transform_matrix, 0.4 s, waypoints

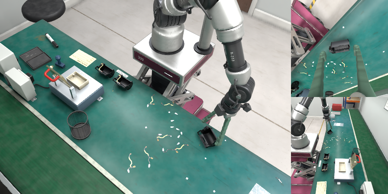R 265 407 61, 14 -11 -98, 52 86 -3, 96. Camera 884 546 982, -49 -39 -78, -64 77 2
matrix: -0.845 0.516 0.143 0.265 0.504 0.856 -0.115 0.407 -0.181 -0.025 -0.983 0.061; gripper: 0.096

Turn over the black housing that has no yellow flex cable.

matrix: -0.866 0.495 -0.070 0.267 0.494 0.869 0.027 0.407 0.075 -0.011 -0.997 0.069
